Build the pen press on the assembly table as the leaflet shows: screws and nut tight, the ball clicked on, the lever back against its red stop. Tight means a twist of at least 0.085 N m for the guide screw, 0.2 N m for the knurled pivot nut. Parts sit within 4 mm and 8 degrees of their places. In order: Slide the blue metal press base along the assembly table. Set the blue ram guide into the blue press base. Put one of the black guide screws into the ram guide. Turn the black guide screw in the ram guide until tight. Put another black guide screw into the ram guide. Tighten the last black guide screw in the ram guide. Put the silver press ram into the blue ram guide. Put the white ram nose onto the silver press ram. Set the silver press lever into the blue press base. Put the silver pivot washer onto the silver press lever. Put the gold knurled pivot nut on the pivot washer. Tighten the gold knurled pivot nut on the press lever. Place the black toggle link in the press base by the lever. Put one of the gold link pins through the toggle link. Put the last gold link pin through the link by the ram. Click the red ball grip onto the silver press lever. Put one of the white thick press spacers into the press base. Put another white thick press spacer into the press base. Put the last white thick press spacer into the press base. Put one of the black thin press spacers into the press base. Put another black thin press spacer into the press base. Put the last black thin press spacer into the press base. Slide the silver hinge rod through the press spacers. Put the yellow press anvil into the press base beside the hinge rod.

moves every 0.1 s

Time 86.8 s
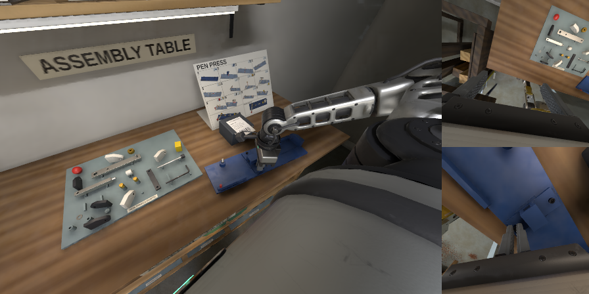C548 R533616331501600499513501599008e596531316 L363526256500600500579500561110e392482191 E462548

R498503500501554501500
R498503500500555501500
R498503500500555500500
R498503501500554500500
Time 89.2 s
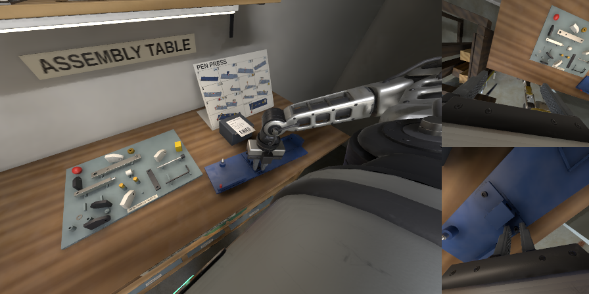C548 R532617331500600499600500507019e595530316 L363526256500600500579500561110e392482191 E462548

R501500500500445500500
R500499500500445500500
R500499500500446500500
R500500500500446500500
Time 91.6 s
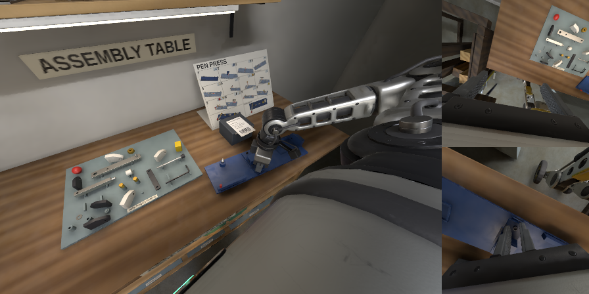C548 R532616331500600500461500408019e596530316 L363525256500600500579500561110e392482191 E462548

hold
R500500500500500500481
hold
hold
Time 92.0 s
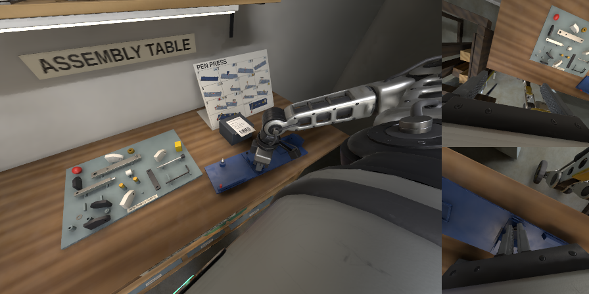C548 R532616331500600500461500408008e596530316 L363525256500600500579500561110e392482191 E462548

hold
R500500500500504500500
R500500500500523500500
R500500500500544500500
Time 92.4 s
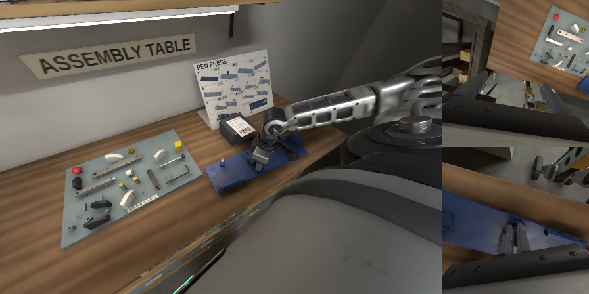C548 R532616331500600500440500420008e596530316 L363525256500600500579500561110e392482191 E462548

R500500500500553500500
R500500500501554500500
R500500500501554500500
R499500500500554500500
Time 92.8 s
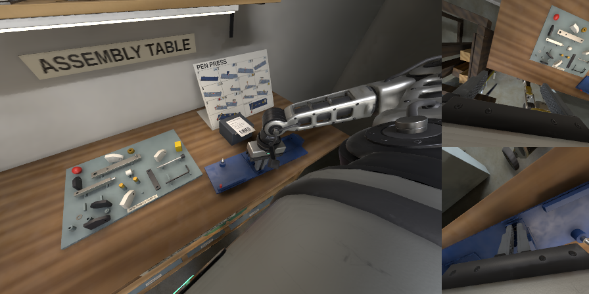C548 R533616331500600500400500490008e596530316 L363525256500600500579500561110e392482191 E462548

R499500500500555500500
R499500499500555500500
R499500499500554500500
R499500500500554500500
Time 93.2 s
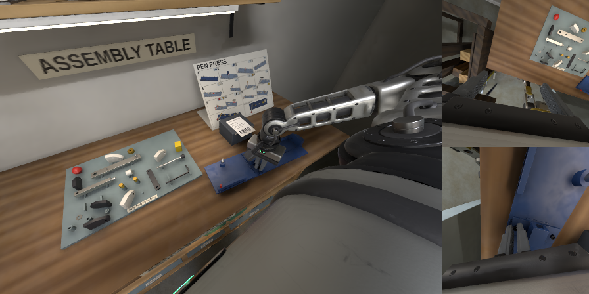C548 R533616331501600500426500567008e595530316 L363525256500600500579500561110e392482191 E462548

R499500500500554500500
R499500500500554500500
R500500500500555500500
R500500500500555500500
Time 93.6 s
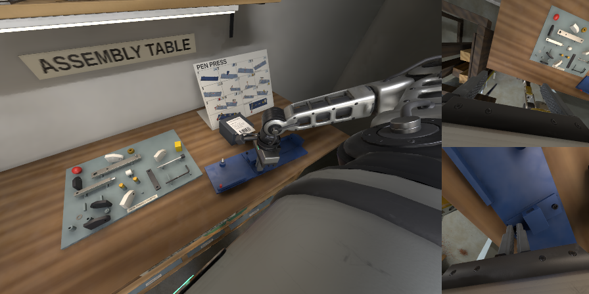C548 R532616331500600499500501600008e595530316 L363525256500600500579500561110e392482191 E462548

R500500500500554500500
R500500500500554500500
R499500500500555500500
R499500500500555500500
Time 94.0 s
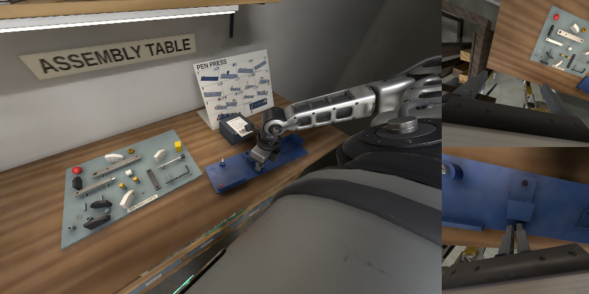C548 R532616331500600499574501567008e595530316 L363525256500600500579500561110e392482191 E462548

R499500500500554500500
R499500500500554500500
R499500500500554500500
R499500500500554500500
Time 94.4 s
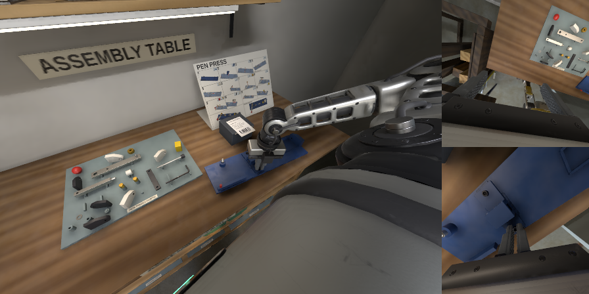C548 R532616331500600499600500491008e595529316 L363525256500600500579500561110e392482191 E462548

R499500500500555500500
R499500500500555500500
R499500500500554500500
R499500500500554500500
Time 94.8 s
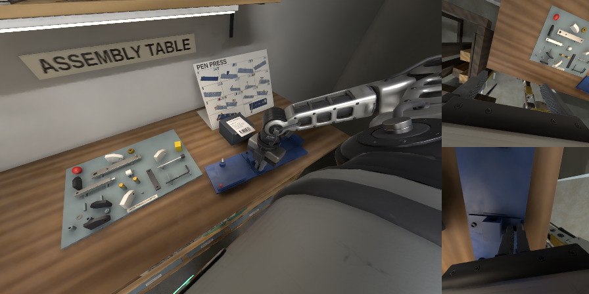C548 R533616331500600500560500420008e596529316 L363525256500600500579500561110e392482191 E462548

R499500500500554500500
R499500500500551500511
R499500500500532500500
hold
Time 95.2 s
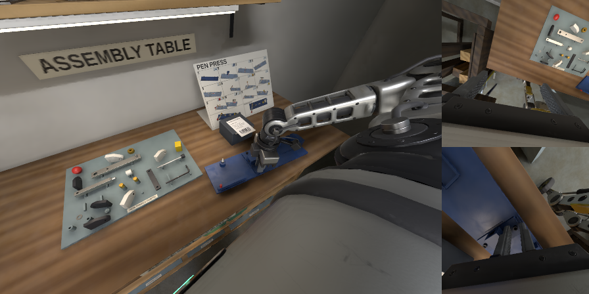C548 R532616331500600500505500400019e596529316 L363525256500600500579500561110e392482191 E462548

hold
R500500500500496500500
R500500500500477500500
R500500500500456500500
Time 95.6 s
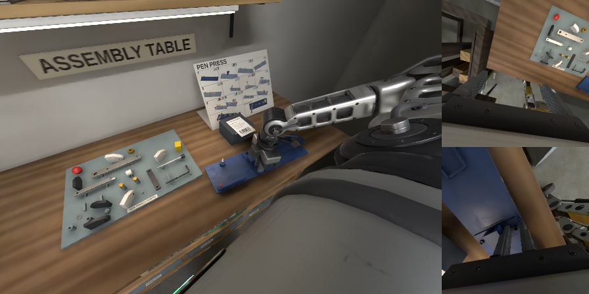C548 R532616331499600500529500404019e595529316 L363525256500600500579500561110e392482191 E462548

R500500500500447500500
R500500500500446500500
R500500500500446500500
R500500500500445500500
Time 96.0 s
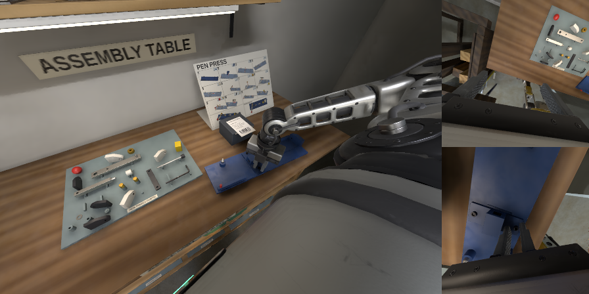C548 R532616331500600500590500457019e595529316 L363525256500600500579500561110e392482191 E462548

R500500500500445500500
R500500500500446500500
R500500500500446500500
R500500500500445500500
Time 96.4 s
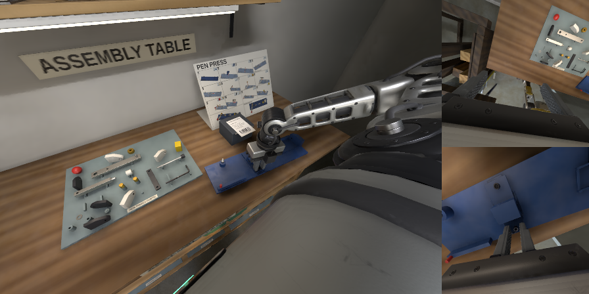C548 R532616331500600500593500538019e595530316 L363525256500600500579500561110e392482191 E462548

R500500500500445500500
R500500500500446500500
R500500500500446500500
R500500500499445500500
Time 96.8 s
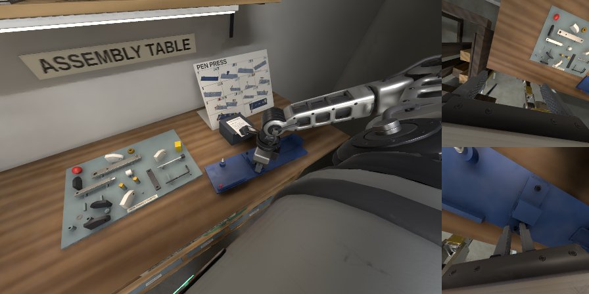C548 R532616331501600500534500594019e595530316 L363525256500600500579500561110e392482191 E462548

R500500500499445500500
R501500500500446500500
R501500500500446501500
R500500500500446500500
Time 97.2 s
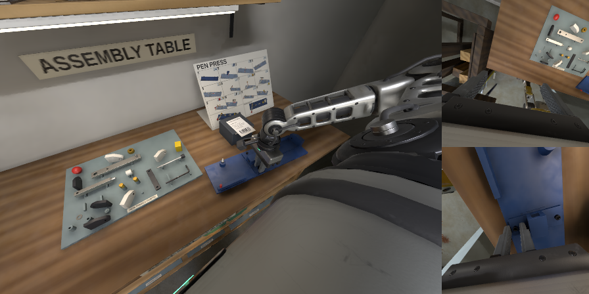C548 R533616331500600500454500589019e595529316 L363525256500600500579500561110e392482191 E462548

R500500500500446500500
R499500500499445500500
R500500500499445500500
R500500500500446500500
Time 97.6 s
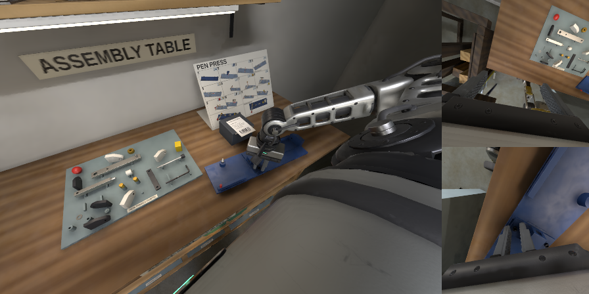C548 R532616331501600500403501525019e595530316 L363525256500600500579500561110e392482191 E462548

R500500500500446500500
R500500500500445500500
R500500500500445500500
R500500500500446500500
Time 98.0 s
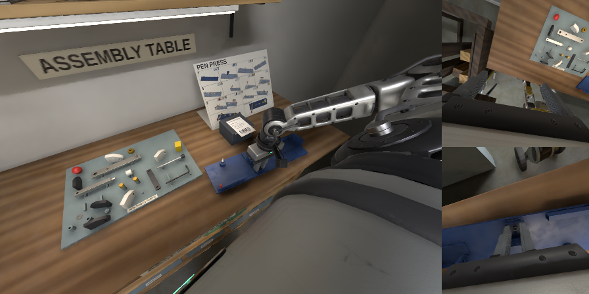C548 R532616331500600501416501445019e595529316 L363525256500600500579500561110e392482191 E462548

R500500500499446500500
R500500500499449500500
R500500500500469500500
R500500500500489500500
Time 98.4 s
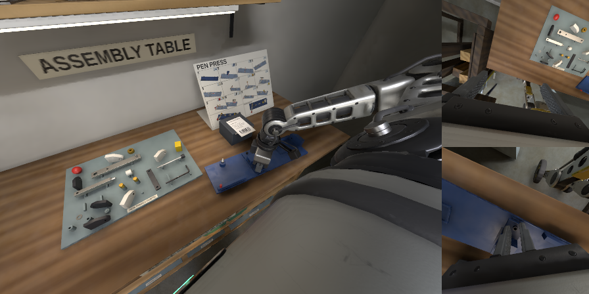C548 R532616331500600500461500408019e595529316 L363525256500600500579500561110e392482191 E462548

hold
hold
R500500500500501500482
hold
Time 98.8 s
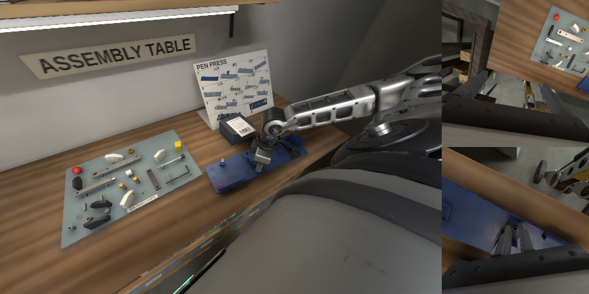C548 R532616331500600500461500408009e595529316 L363525256500600500579500561110e392482191 E462548

hold
hold
R500500500500504500500
R500500500500523500500
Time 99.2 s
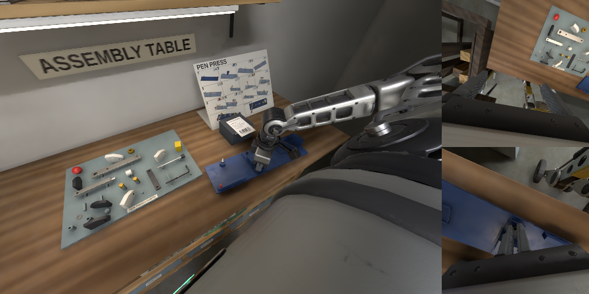C548 R532616331500600500454500411008e595529316 L363525256500600500579500561110e392482191 E462548

R500500500501543500500
R500500500501552500500
R500500500500554500500
R500500499500555500500
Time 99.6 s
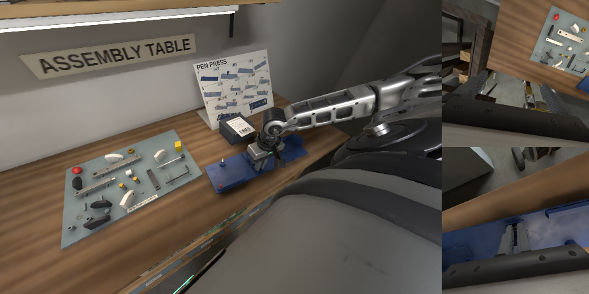C548 R533616331500600500405500470008e595529316 L363525256500600500579500561110e392482191 E462548

R500500499500555500500
R499500499500554500500
R499500499500554500500
R499500499500555500500
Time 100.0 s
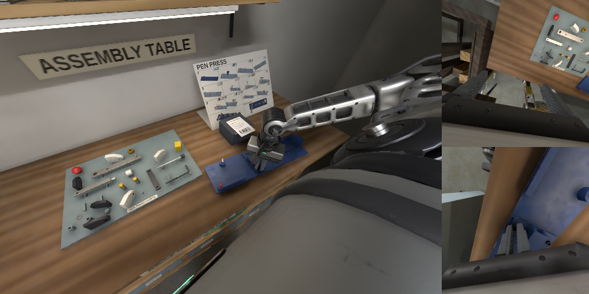C548 R533616331501600500414500550008e595529316 L363525256500600500579500561110e392482191 E462548

R499500499500555500500
R499500499500554500500
R499500499500554500500
R499500500500554501500
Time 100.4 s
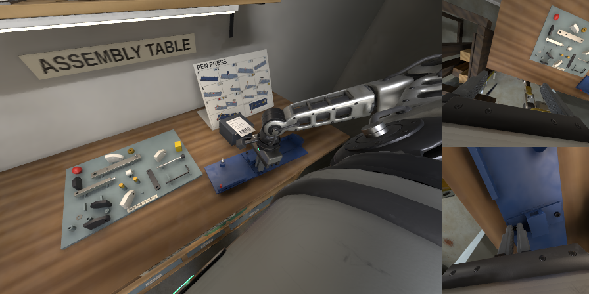C548 R533616331501600500479500598008e595529316 L363525256500600500579500561110e392482191 E462548

R499500500500554501500
R499500500500555500500
R499500500500555500500
R499500500500554500500
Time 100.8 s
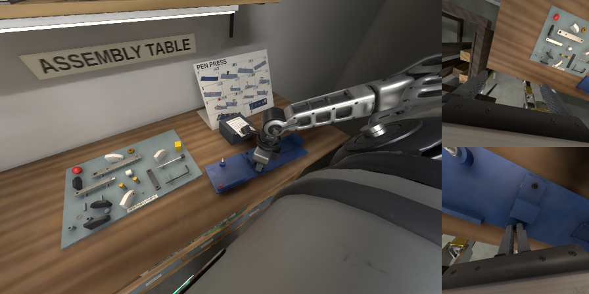C548 R533616331500600499558500581008e595529316 L363525256500600500579500561110e392482191 E462548

R499500500500554500500
R499500500500555500500
R499500501501555500500
R499500501501554500500
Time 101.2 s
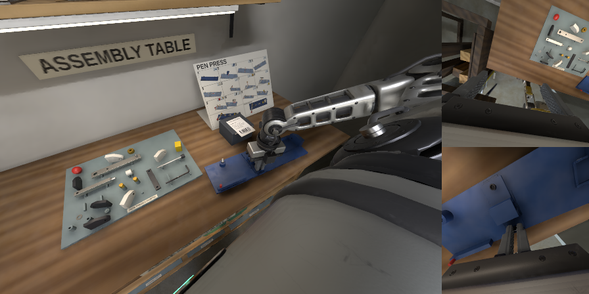C548 R533616331500600499599500511008e595529316 L363525256500600500579500561110e392482191 E462548

R499500501501554500500
R499500501500555500500
R499500501500555500500
R499500501501554500500
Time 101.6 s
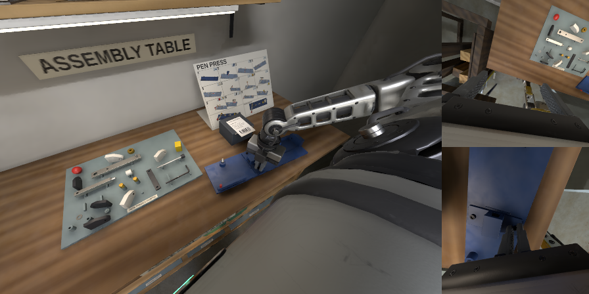C548 R532617331500600500575500434008e595529316 L363525256500600500579500561110e392482191 E462548

R499500501501554500500
R500500501500554500500
R500500500500551500510
R500500500500532500500
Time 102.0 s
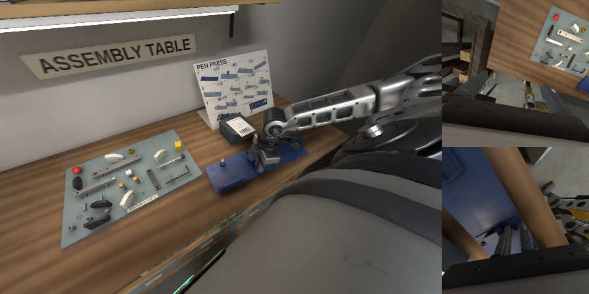C548 R532616331500600500509500400018e595529316 L363525256500600500579500561110e392482191 E462548

hold
hold
R500500500500496500500
R500500500500477500500
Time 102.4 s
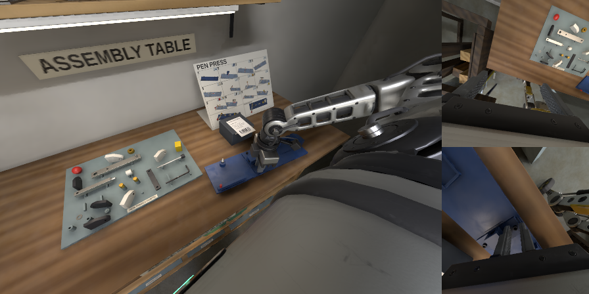C548 R532616331500600500512500401018e595529316 L363525256500600500579500561110e392482191 E462548

R500501500500456500500
R500501500500447500500
R500500500500446500500
R500499500500446500500
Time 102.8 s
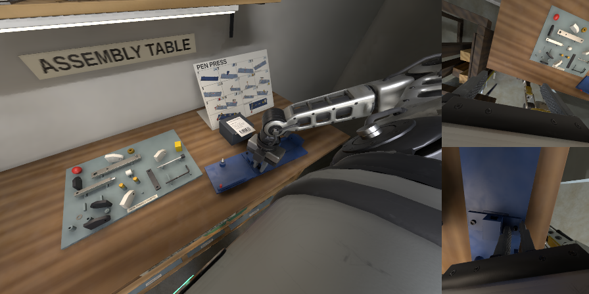C548 R532617331500600500579500439018e595529316 L363525256500600500579500561110e392482191 E462548

R500500500500445500500
R500500500500445500500
R500500500500446500500
R500500500500446500500
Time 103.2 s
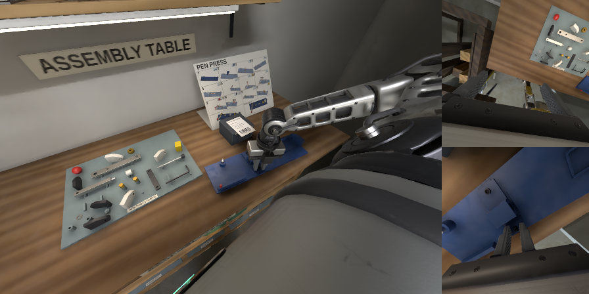C548 R532617331500600500598500517018e595529316 L363525256500600500579500561110e392482191 E462548

R500500500500445500500
R500500500500445500500
R500500500500446500500
R500500500499446500500
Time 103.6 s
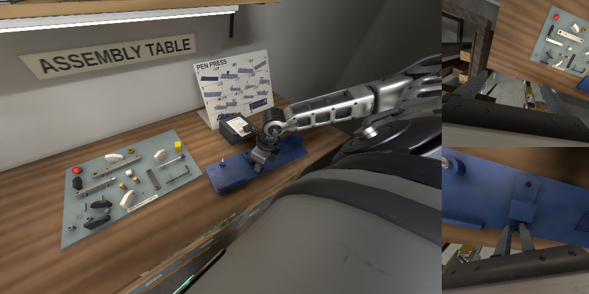C548 R532617331501600500553500585018e595529316 L363525256500600500579500561110e392482191 E462548

R500500500499446500500
R500500500500445500500
R500500500500445501500
R500500500500446500500
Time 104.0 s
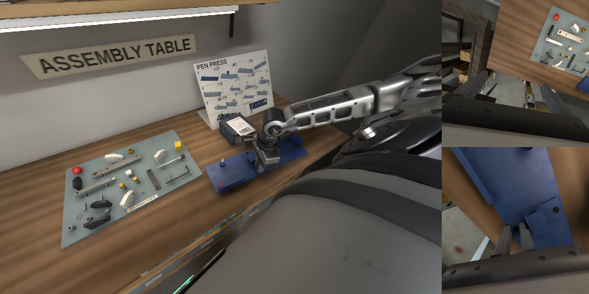C548 R532617331500600500473500596018e595529317 L363525256500600500579500561110e392482191 E462548

R500500500500446500500
R500500500499445500500
R500500500499446500500
R500500500500446500500
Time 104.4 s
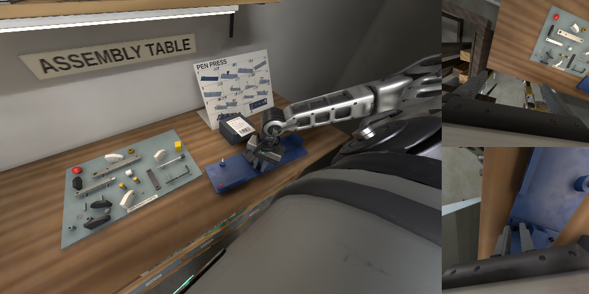C548 R532617331501600500411501545018e595529317 L363525256500600500579500561110e392482191 E462548

R500500500500445500500
R500500500500445500500
R500500500500446500500
R500500500500446500500
